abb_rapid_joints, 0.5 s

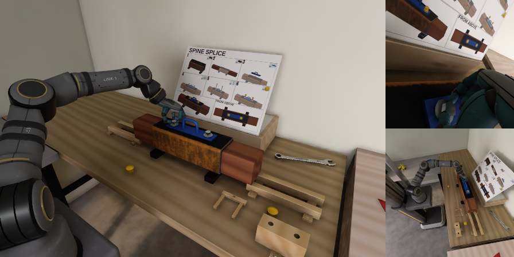R joints -58 61 -75 75 31 59 49, 594 71 954, -1 0 -100, 61 -79 -1, 9, tips 14 24 90, 15 53 91, 5 38 54. Torso joints 510. Base. Camera 18 -418 1348, 72 50 -48, 57 -82 -2
MoveAbsJ [-58.2,60.6,-75.2,75.2,30.7,58.5,49.3], vmax, fine, tool0;
g_MoveTo 8.7;
Set_thumb [13.6,24.0,90.5];
Set_index [14.9,52.9,91.3];
Set_middle [5.5,37.7,53.9];
Set_torso [509.9];
Set_base [0.0,0.0,0.0];

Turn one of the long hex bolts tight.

MoveAbsJ [-31.1,30.6,-35.7,89.4,43.7,34.5,-40.1], vmax, fine, tool0;
g_MoveTo 14.0;
Set_thumb [12.6,20.0,90.5];
Set_index [13.9,56.9,91.3];
Set_middle [5.5,36.7,58.9];
Set_base [0.0,-0.1,0.0];
